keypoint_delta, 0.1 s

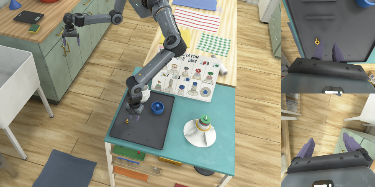R -492 1165 1520, -2 99 -14, -99 -5 -15, 94. L 15 1165 829, 2 100 3, 89 0 -45, 32. Base. Camera 1238, 3 75 66, 100 -4 0

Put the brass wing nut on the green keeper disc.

R500500500 L466512506500500502494500487 B500500500
